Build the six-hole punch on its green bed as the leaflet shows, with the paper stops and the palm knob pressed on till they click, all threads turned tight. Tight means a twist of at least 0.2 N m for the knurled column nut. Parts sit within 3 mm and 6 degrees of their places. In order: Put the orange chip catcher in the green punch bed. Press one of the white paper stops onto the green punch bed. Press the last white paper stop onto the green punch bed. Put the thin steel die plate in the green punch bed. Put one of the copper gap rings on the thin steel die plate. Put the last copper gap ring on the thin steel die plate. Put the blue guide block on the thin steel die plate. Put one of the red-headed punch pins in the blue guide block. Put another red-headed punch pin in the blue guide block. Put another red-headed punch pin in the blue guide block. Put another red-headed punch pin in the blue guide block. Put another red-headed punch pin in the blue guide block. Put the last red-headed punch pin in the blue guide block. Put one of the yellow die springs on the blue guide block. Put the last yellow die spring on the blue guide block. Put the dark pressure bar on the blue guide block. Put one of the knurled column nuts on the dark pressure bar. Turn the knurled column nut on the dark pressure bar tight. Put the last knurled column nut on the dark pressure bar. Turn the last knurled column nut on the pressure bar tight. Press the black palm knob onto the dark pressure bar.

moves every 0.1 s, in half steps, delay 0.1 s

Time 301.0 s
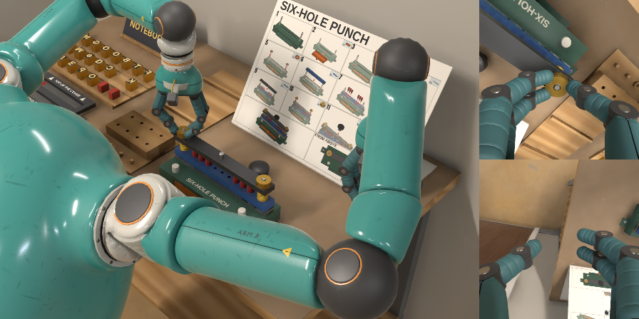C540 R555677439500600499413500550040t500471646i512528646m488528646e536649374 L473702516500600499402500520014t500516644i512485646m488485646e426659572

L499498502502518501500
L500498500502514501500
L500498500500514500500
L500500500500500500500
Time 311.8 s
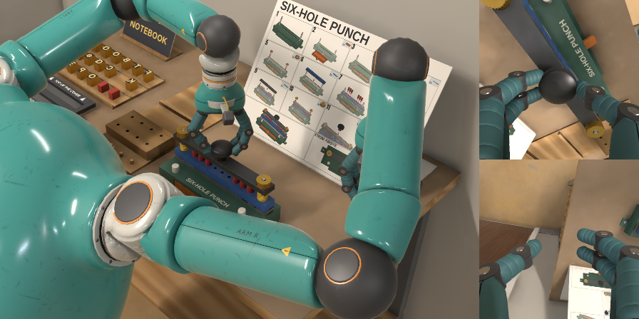C540 R555677439500600499413501550040t500471646i512528646m488528646e536649374 L493699497500600500402500481033t500526644i512475646m488475646e446650554

L501512498
L501500498
L501498498
hold
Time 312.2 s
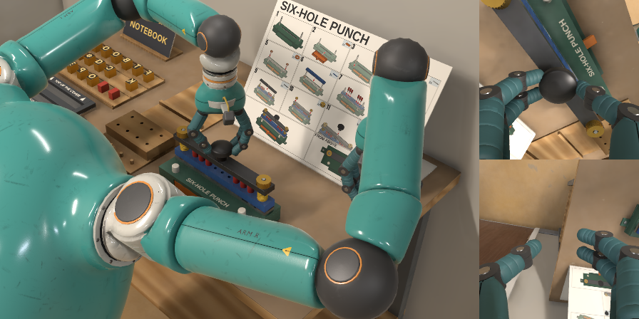C540 R555677439500600499413500550040t500471646i512528646m488528646e536649374 L493699497499600500402499481033t500526644i512476646m488475646e446650554

hold
L501500498500500500500t500484495i500513497m500512497
Lt500501500i500501500m500501500
Lt500501500i500499500m500499500
Lt500502500i500497500m500497500
Lt500502500i500496500m500496500
Lt500507500i500491500m500492500
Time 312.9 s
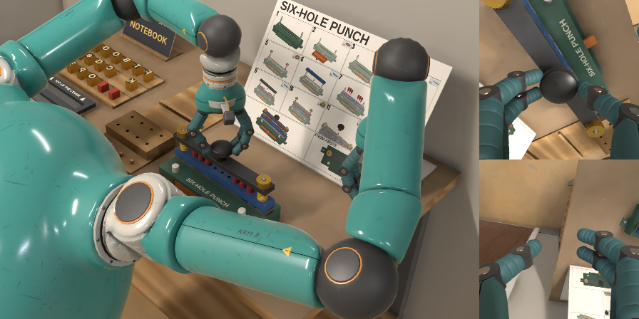C540 R555677439500600499413500550040t500471646i512528646m488528646e536649374 L493699497500600500402500481039t500529645i512473647m488473647e446650554

L500500500t500509500m500492500
Lt500506500m500495500
Lt500502501
hold
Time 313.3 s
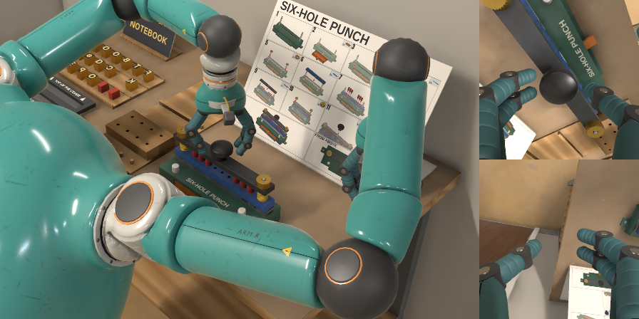C540 R555677439500600499413500550040t500471646i512528646m488528646e536649374 L493699497499600500402499481054t500536645i512465646m488466647e446650554

L500492500
L500482500
L496468502500492500500
L490460507500476500500
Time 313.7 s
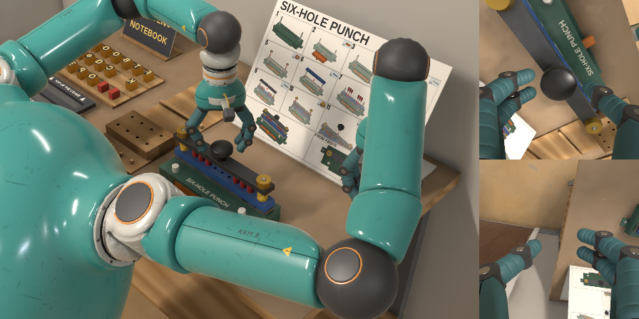C540 R555677439500600499413500550040t500471646i512528646m488528646e536649374 L493696497499600500402499480053t500536646i512465646m488466647e446649554

L480458511500456500500e477460505
L470466515500434500500e466458513
L463472518500418500500
L461472521500410500500
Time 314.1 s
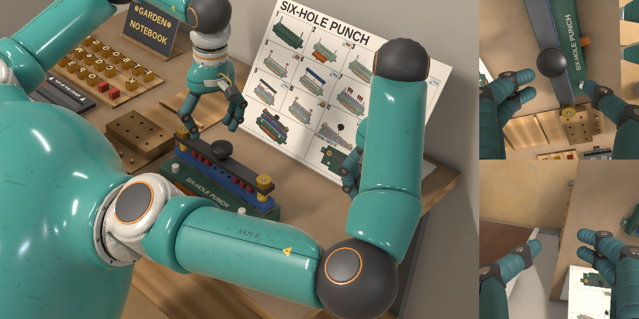C540 R555677439500600499413500550040t500471646i512528646m488528646e536649374 L487687500500600500421500438053t500536646i512465646m488466647e439640556

L461472521500408500500
L461472521500408500500
L459474520500408500500e449460513
L459474520500408500500e445460512
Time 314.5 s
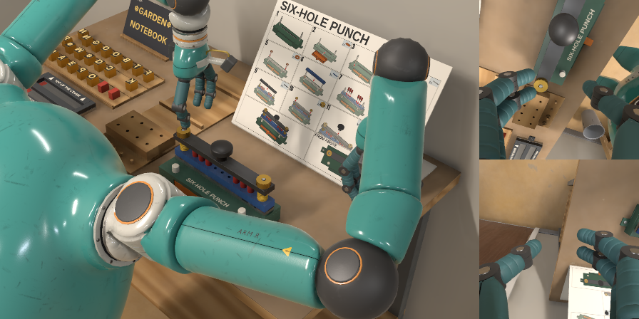C540 R555677439500600499413500550040t500471646i512528646m488528646e536649374 L479682504500600500470500404053t500536646i512465646m488466647e432635559

L461472521500410500500e445462508
L461472521499408502500e444466507
L461472521499408502500e443466504
L462474520500412500500e446470504
